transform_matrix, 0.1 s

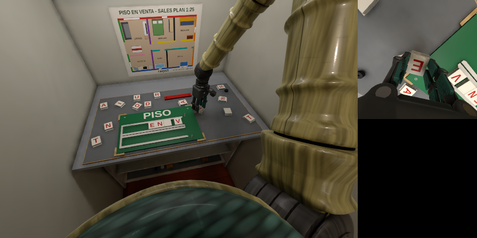R 628 -401 82, 0 -1 -100, -25 97 -1, 44. Head -25 48. Camera 122 -34 649, 61 -28 -74, -42 -91 0
matrix: -0.968 -0.250 0.002 0.628 -0.250 0.968 -0.010 -0.401 0.000 -0.010 -1.000 0.082; gripper: 0.044
head: -0.436 0.839

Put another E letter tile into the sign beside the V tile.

matrix: -0.998 0.056 -0.007 0.608 0.056 0.998 -0.005 -0.354 0.007 -0.005 -1.000 0.079; gripper: 0.040
